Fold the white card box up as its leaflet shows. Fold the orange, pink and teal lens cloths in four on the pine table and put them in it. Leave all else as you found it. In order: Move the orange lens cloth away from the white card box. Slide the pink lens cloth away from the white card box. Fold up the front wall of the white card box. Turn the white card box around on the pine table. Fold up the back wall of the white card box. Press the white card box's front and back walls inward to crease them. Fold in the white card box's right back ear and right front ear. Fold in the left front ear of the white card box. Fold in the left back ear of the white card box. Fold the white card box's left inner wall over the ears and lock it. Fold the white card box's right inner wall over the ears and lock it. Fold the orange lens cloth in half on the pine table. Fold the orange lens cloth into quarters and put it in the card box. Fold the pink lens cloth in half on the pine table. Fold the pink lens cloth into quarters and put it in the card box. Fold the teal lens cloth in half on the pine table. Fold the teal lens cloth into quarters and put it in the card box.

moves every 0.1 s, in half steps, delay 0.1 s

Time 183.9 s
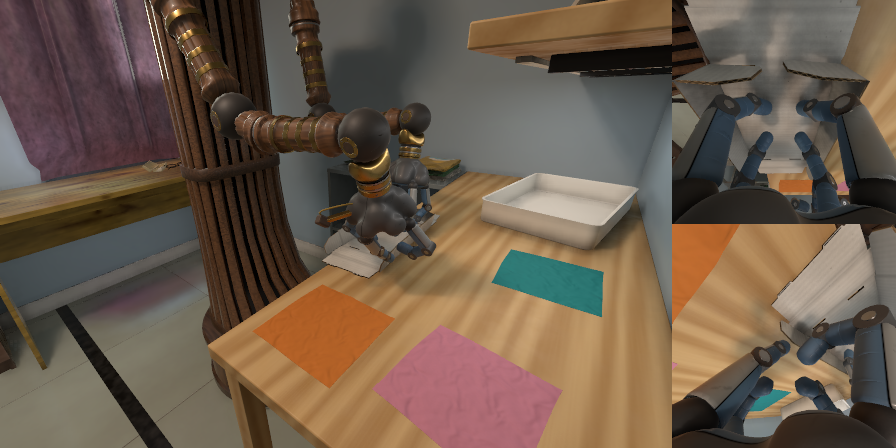C523 R528583391522593530557463573016t500499679i534500632m500535632r466500632e439511445 L543587447486597480598517512055t500537679i537501679m500463679r463500679e488522543

R499530507
R491514508 Li506503502
R485502511 Li506502503
R483498512
R481498512 L499516503t500511504
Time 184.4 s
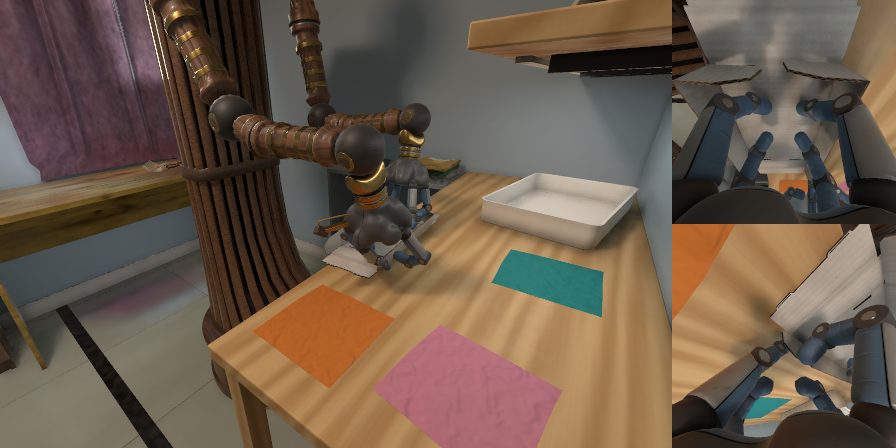C523 R525587394522593530557463573016t500500679i534500632m500535632r466500632e437513447 L543587447486597480598517511055t500537678i538502678m500463679r463500679e488522543

R482498514 Li506501503
R482500519t500501500
R484498522 Li506500503
R486498528 Lt500510504
R492498532t500501499
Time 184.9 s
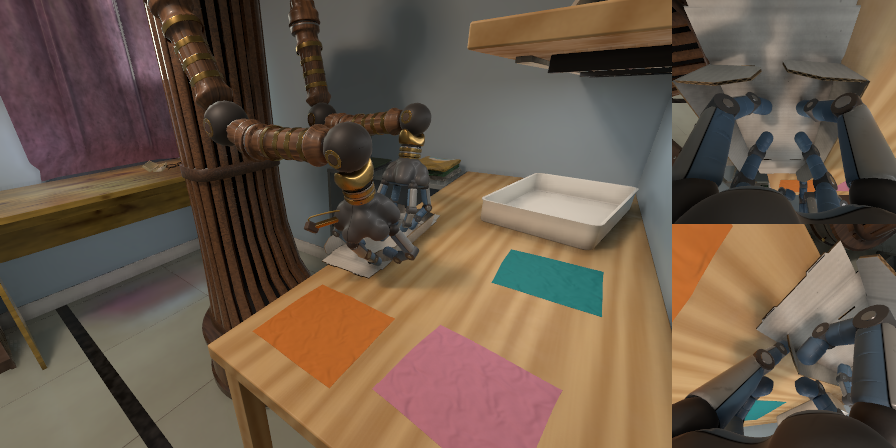C523 R521586399522593529557463573015t500500679i534500632m500535632r466500632e431516451 L543587447485597480598517511055t500537678i538501678m500463679r463500679e489522543

R496500532t500502498
R499500533t500501499 Li506500503
R503498532t500499500
R505498533t500498501 Li506499504
R511496530
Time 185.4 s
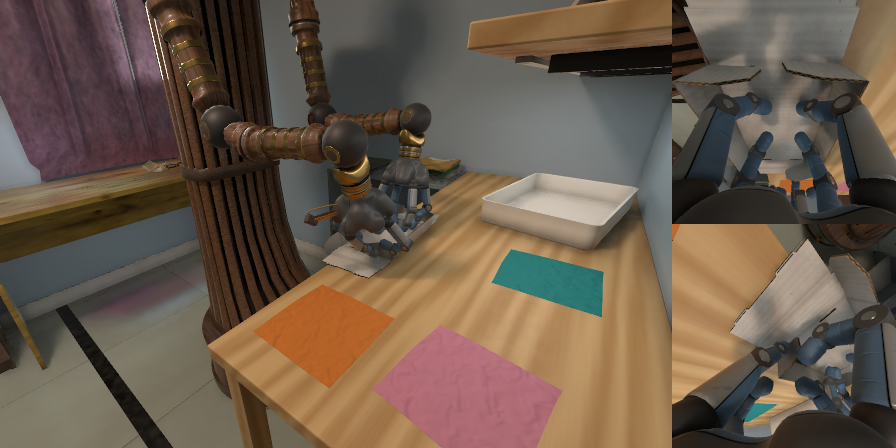C523 R521586407522593529557463573015t500500678i534500632m500535632r466500632e427519455 L544587447485597480598517511055t500537678i538501679m500463679r463500679e489522543

R515498529
R517498525 Li507499503
R517498525
R518498521 L496516502i507498503
R518500516
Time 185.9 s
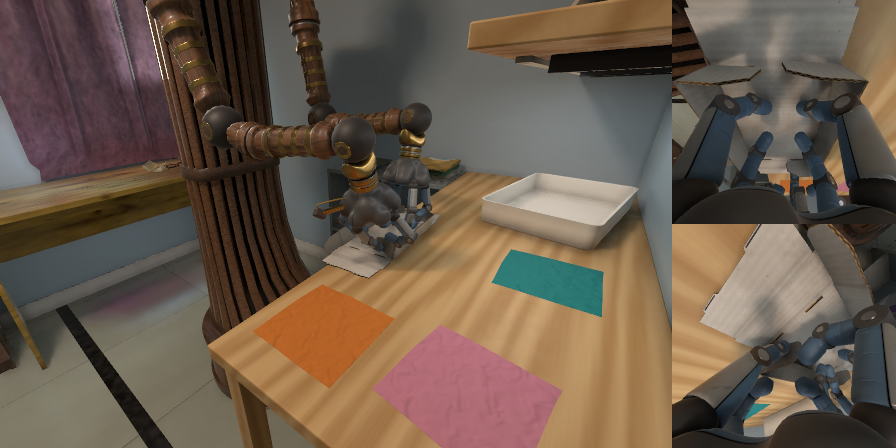C523 R526586414522593529557463573016t500499679i534500632m500535632r466500632e428519457 L544587447485597481598517511055t500537679i537501679m500463679r463500679e489522542

R521500513
R520498511
R520498507t500501499
R519498505
R512500503t500502499 Li507497503
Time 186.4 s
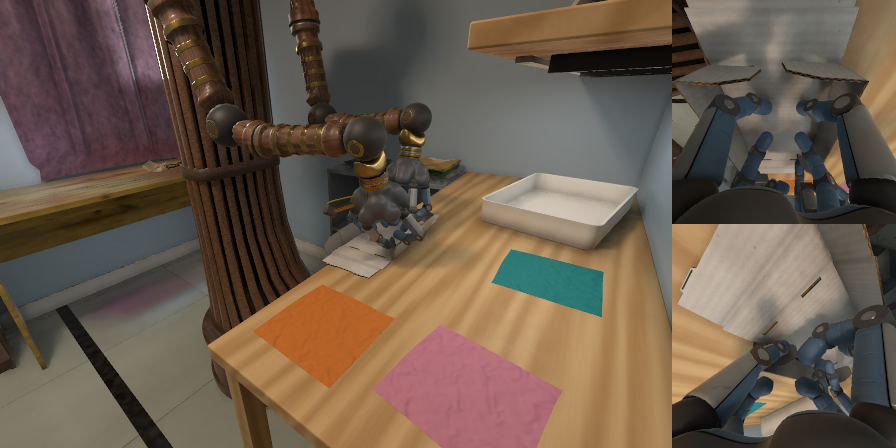C523 R531586416522593530557463573016t500499679i534500632m500535632r466500632e431517456 L544587447485597481598517511055t500537679i537501679m500463679r463500679e489522542

hold
R500498500t500502499 Li508497502
R500498500t500501500
hold
R498492501 Lt500510503
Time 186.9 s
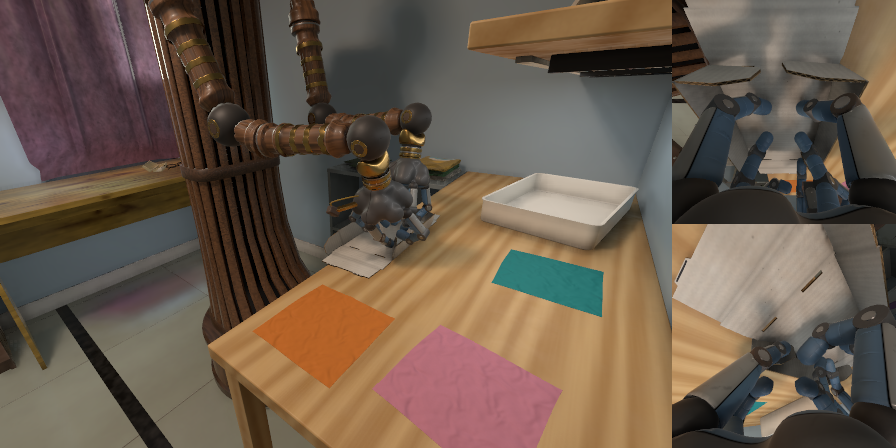C523 R532586416522593530557463573014t500501678i534500632m500535632r466500632e432517456 L544587447486597480598517511055t500537679i538500679m500463679r463500679e489522543

R496478502
R492468501
R487464501t500499500 L496514502i507497503
R483470501
R479478502 L496516502
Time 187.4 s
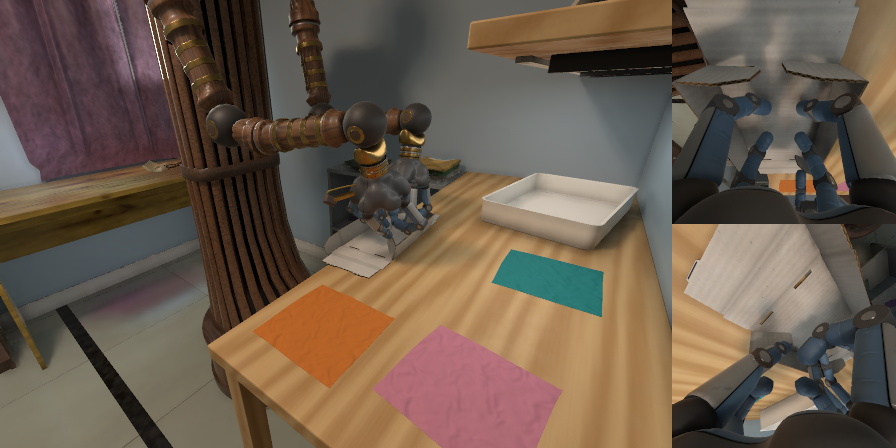C523 R530578416522593529557463573015t500500678i534500632m500535632r466500632e430518457 L544587447485597480598517511055t500537678i538500678m500463679r463500679e489522543

R470486502
R460490502
R451492502
R442492503
R439496505
